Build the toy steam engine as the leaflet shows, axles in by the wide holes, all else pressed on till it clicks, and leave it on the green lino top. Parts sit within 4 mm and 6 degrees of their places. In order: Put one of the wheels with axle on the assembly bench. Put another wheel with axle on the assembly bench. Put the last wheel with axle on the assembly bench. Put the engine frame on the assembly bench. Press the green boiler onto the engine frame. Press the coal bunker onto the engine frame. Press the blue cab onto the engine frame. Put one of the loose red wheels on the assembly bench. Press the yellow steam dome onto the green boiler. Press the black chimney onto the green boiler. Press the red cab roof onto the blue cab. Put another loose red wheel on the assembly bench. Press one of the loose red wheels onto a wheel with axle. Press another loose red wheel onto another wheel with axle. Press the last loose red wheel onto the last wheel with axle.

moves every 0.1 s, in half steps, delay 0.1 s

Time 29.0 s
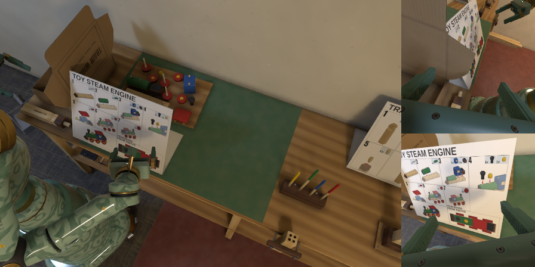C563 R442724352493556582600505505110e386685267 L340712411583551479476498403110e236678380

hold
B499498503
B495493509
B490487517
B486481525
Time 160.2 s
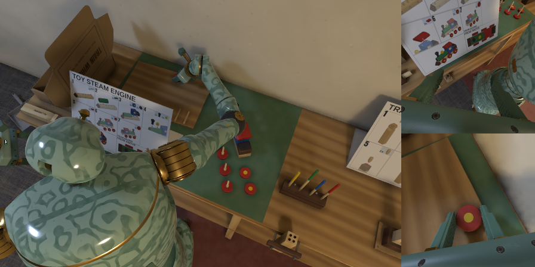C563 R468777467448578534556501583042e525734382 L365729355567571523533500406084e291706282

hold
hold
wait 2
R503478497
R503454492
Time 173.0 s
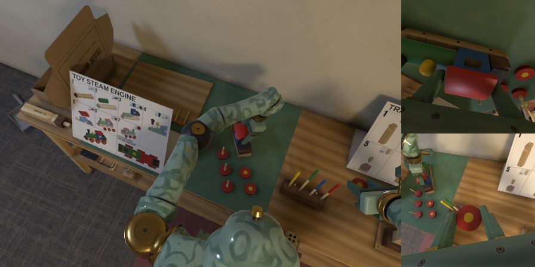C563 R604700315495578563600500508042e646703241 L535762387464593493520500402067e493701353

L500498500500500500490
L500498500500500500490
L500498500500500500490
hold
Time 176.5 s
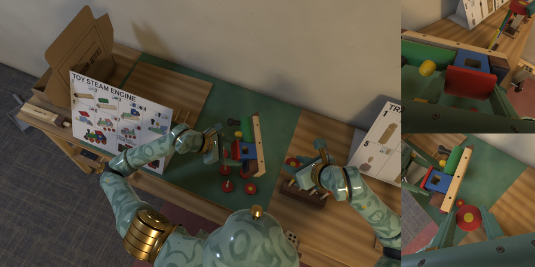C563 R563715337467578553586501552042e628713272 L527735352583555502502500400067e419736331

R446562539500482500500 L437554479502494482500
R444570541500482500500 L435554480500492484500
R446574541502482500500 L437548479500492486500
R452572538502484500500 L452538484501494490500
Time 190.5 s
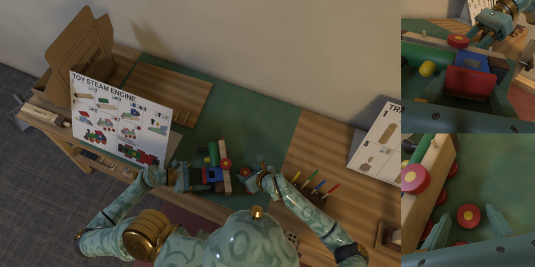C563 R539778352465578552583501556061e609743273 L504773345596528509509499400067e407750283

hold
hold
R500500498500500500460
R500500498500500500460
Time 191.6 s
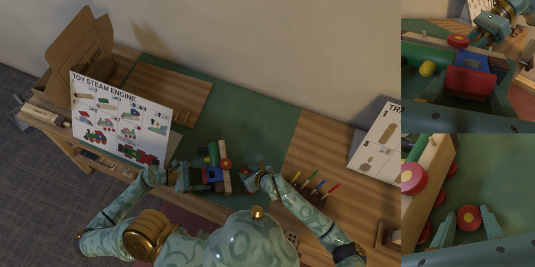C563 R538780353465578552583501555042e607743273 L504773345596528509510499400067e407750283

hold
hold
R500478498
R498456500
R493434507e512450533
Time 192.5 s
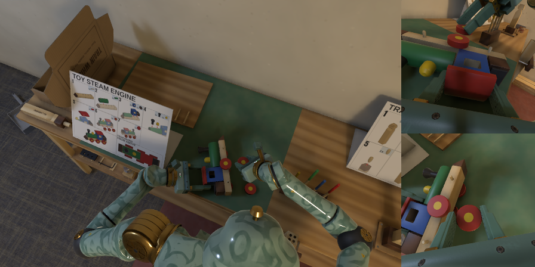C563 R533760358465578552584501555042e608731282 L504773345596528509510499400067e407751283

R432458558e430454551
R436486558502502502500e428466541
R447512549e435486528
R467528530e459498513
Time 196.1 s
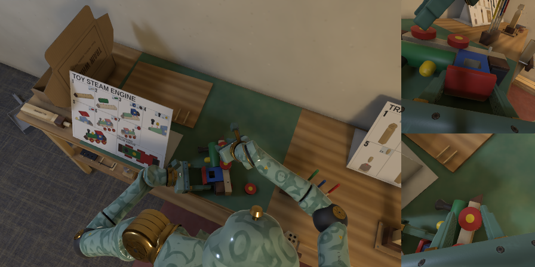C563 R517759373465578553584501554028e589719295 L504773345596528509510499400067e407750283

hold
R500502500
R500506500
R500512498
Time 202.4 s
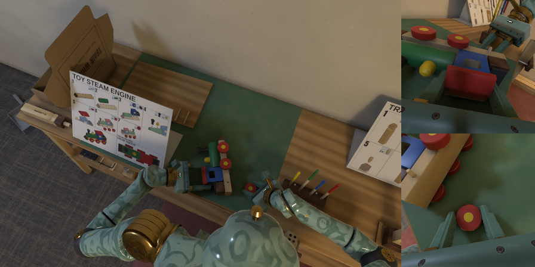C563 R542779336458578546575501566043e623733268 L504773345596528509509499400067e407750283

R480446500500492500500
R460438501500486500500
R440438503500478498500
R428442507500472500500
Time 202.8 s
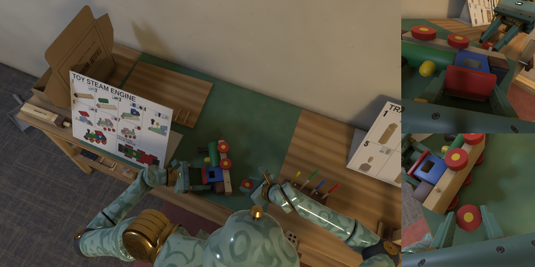C563 R536767337454578543569501572043e622727272 L504773345596528509510499400067e407750283

R426448507500474500500
R436458504500478500500
R456484501500484500500
R476506501502490502500
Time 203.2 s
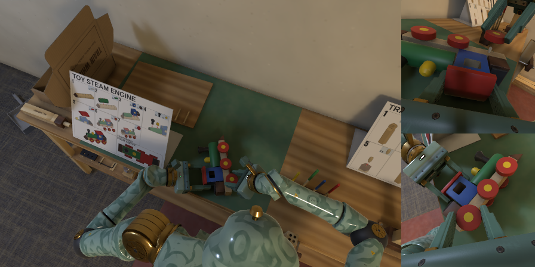C563 R521757338448578533554501584043e613720283 L504773345596528509509499400067e407751283

R492510501
hold
hold
hold
R500502498
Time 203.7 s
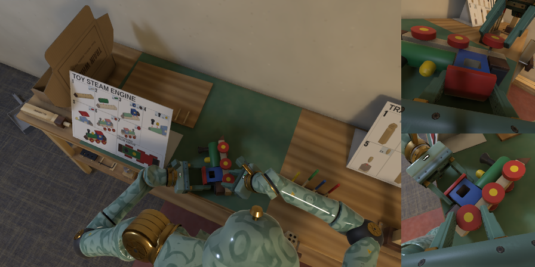C563 R519759339446578533552500585043e611721284 L504773345596528509510499400067e407750283

R500504498
R500504498
R500504498
R500506500
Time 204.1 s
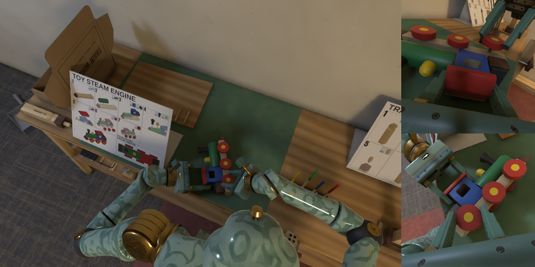C563 R519760338446578533552500585043e611722284 L504773345596528509510499400067e407750283

R500508500
R500510500
R502512498
R500508498
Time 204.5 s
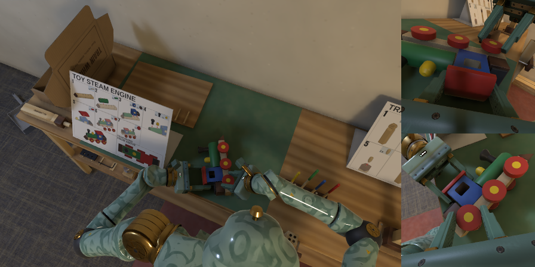C563 R519762338446578533552500585043e611723284 L504773345596528509509499400067e407750283

hold
hold
R500500498498500500512
hold
hold
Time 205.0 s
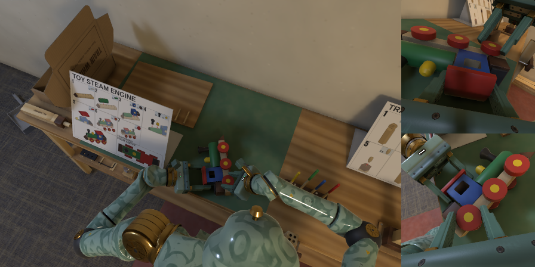C563 R519763338446578532552501585045e611723284 L504773345596528509509499400067e407750283

hold
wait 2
R500490500502500500500
R500482500
R500480500
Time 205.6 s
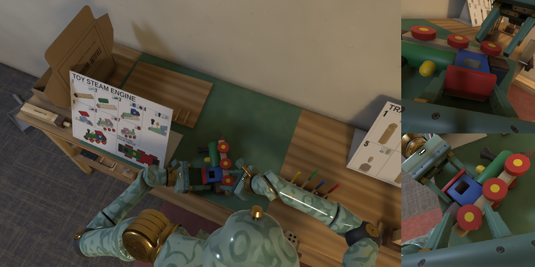C563 R519762338446578532552501585055e611723284 L504773345596528509509499400067e407750283

R500484500
hold
hold
R500498500500500500461
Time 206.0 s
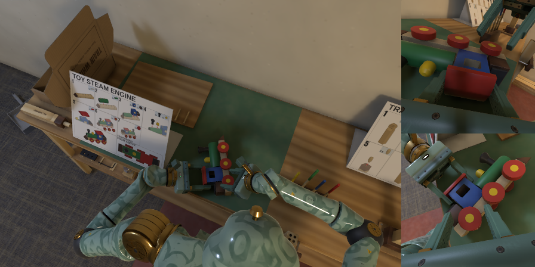C563 R519759339446578533552500585055e611721284 L504773345596528509509499400067e407750283

R500500500
hold
hold
R500500498
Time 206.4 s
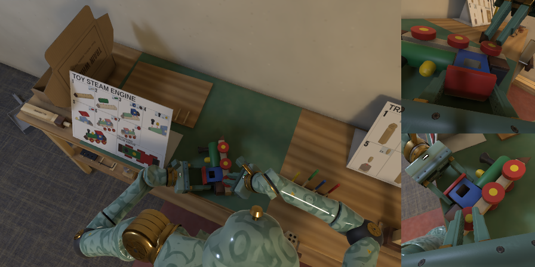C563 R519759339446578533552500585016e611721284 L504773345596528509509499400067e407750283

R500506498
R500512498
R500514500
R500516500
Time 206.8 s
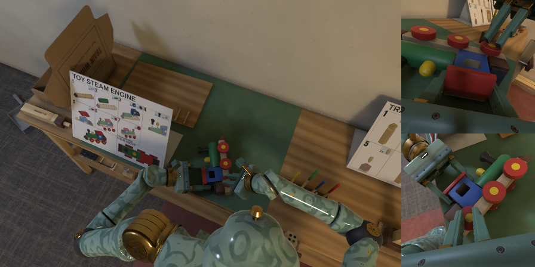C563 R519761338446577533552500585016e611722284 L504773345596528509510499400067e407750283

R500522500500500498500
R500526500
hold
hold
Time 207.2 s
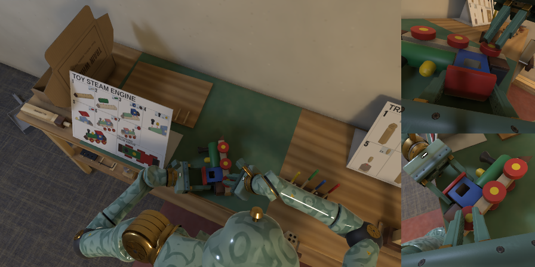C563 R519761338445577534552499585016e611723284 L504773344596528509510499400067e407750283

R500516500
R500508500
R500500500
R500494500
R500492500
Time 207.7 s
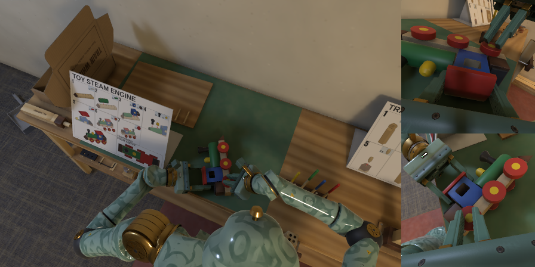C563 R519761338446577533552500585016e611722284 L504773345596528509509499400067e407751283

hold
hold
hold
R504480498
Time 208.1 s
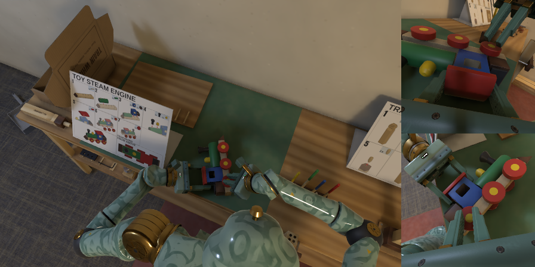C563 R519760339446578533552500585016e611722284 L504773345596528509509499400067e407750283

R511458493 L500496500
R528442485 L502478500502500502500
R544432481502498502540 L504462500500502504500
R555426475502498504540 L512462499500508514500
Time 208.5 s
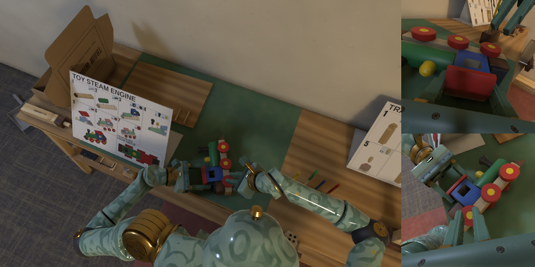C563 R523752337446578533552500585016e615717284 L504772345595529509510499400067e407750284

R563428472500498504540 L516470502501512522500
R569430472500498504518 L517476504501514528500
R571430471502498504500 L517480504502514530500
R571430469503498506500 L516480502504514530500
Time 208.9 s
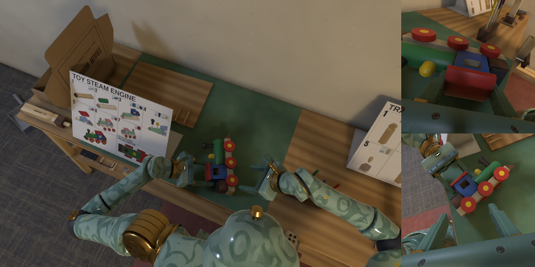C563 R534738332444576534551500586070e627709275 L507766345591542503503499400067e402741299

R571432469 L514480502504514530500
R567438472500498504500 L513480505504512532500
R559444475500496504500 L511480507506512532500
R546458480 L511480509506512530500
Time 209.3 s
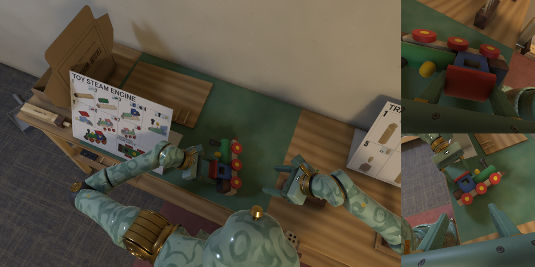C563 R551722325441573535550500586070e637703263 L510763346574567493491499400067e405731318

R531474486 L511478509506512530500
R515486492500500502500 L511478511508512529500
L513478510510514529500
L513478509510514529500
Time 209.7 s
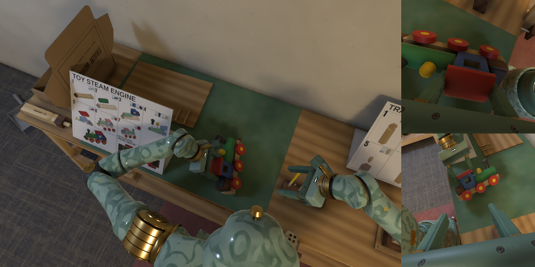C563 R559715322440572534549500587070e640701257 L513759348554583489481500402067e415728333

L511480509510514529500
L509482509511514527500
L509484509511512527500
L509488509512512529500
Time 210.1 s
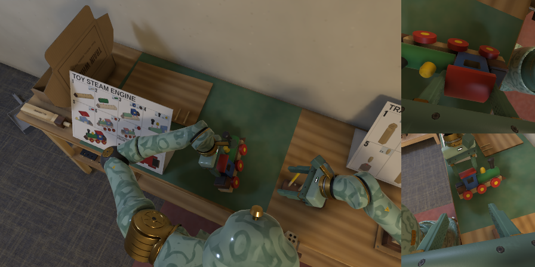C563 R559715322439572534549500587070e640701257 L515756350531595491470500405067e429724345

L509490509512514529500
L509492509513514529500
L507494509515514526500
L507498509515514526500
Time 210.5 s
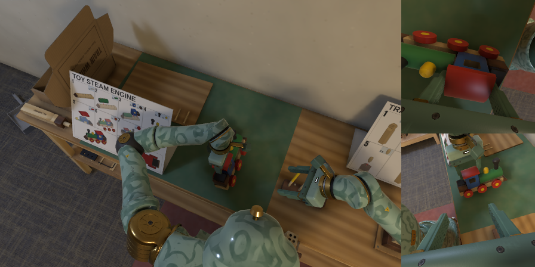C563 R559715322439572534549500587070e640701257 L517754353507600498461500408067e442716353

L507500509515514526500e555450522
L505500509515512526500e552446518
L505500509515512522500e548452512
L503500506510510517500e537462508
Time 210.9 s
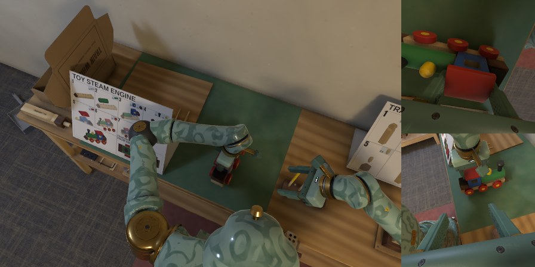C563 R559715322439572534549501587070e640701257 L518755355485598509451501413067e453706358

L500498504507506511500
hold
hold
L500496498502500500500
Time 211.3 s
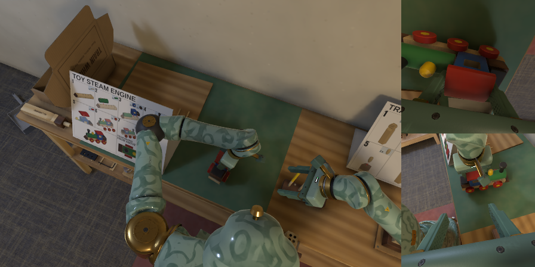C563 R559715322439572534549501587070e640701257 L518756357477596516447501415067e459701359

hold
hold
L500506500497500494500
L500514502495500491500e481510496
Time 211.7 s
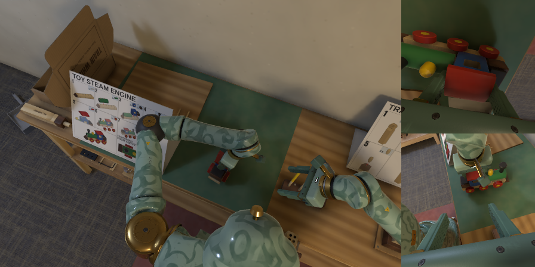C563 R559715322439572534549501587070e640701257 L518756356476596516447501415067e459701359

L498516502495500491500e483506496
L498510500497500494500e488500499
L500506498
L500502500500500498500
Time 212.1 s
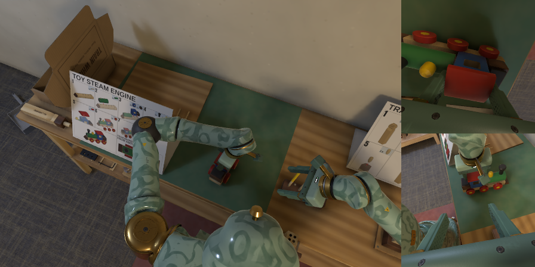C563 R559715322439572534549500587070e640701257 L518759357482598512447501415067e455703358

R500498498
L500498498
hold
hold
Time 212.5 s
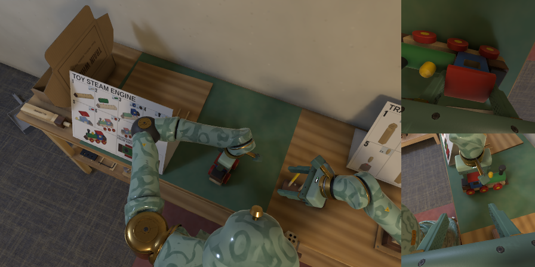C563 R559715322439572534549500587070e640701257 L518760357483598512447500415067e455703358

hold
L500500500500500500517
hold
hold
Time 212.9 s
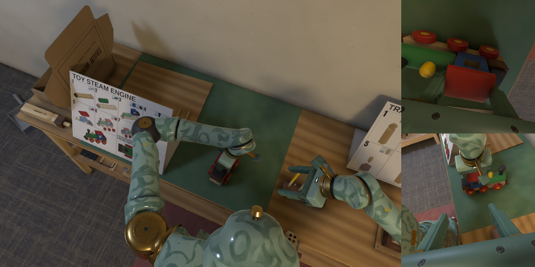C563 R559715322439572534549500587070e640701257 L518760357482598511447500415079e455703358

hold
L500498498
L502484498
L503464496
L503446496498500496500
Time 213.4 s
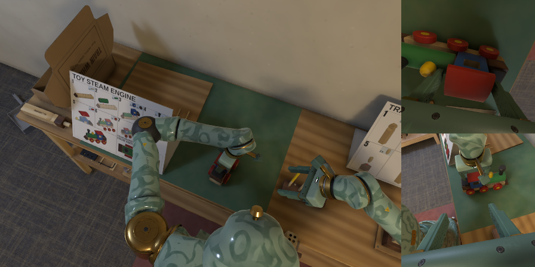C563 R559715322439572534549501587070e640701257 L518759357482598511447500415084e455702358

L505434495495500491500
L505424495492500485500
L503420496488500483500
L503424496488500483500
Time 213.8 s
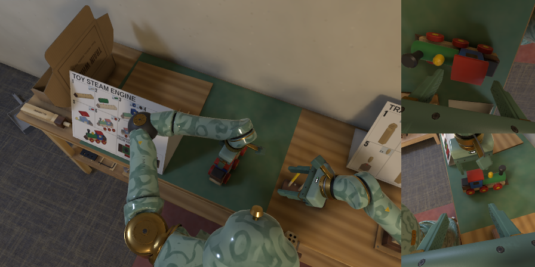C563 R559715322439572534549501587070e640701257 L519745356489599508447501415084e453696358

L503430496490500483500
L503446496492500487500
L502464498495500491500
L502482500
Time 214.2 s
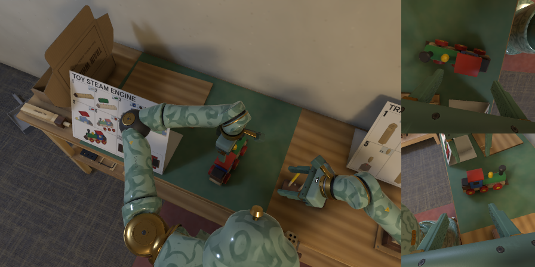C563 R559715322439572534549500587070e640701257 L520730355501600500447501415084e449691357

hold
hold
hold
hold
